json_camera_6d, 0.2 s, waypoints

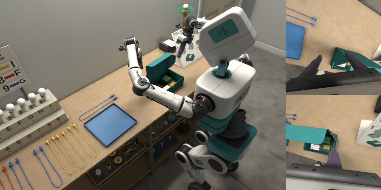R 262 -284 1555, -20 73 66, 70 -36 62, 0. L -28 -146 1454, 17 62 76, 31 -77 56, 100. Base. Camera 1858, -6 -72 -69
{"right": {"position": [0.262, -0.284, 1.555], "rotation": [-0.686, -0.584, 0.434, 0.699, -0.364, 0.615], "gripper": 0.000}, "left": {"position": [-0.028, -0.146, 1.454], "rotation": [-0.934, -0.139, 0.328, 0.311, -0.770, 0.558], "gripper": 0.100}, "base": [0.000, 0.000, 0.000]}

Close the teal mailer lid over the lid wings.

{"right": {"position": [0.275, -0.300, 1.586], "rotation": [-0.697, -0.505, 0.509, 0.686, -0.266, 0.677], "gripper": 0.000}, "left": {"position": [-0.009, -0.157, 1.468], "rotation": [-0.934, -0.139, 0.330, 0.311, -0.772, 0.554], "gripper": 0.100}, "base": [0.000, 0.000, 0.000]}
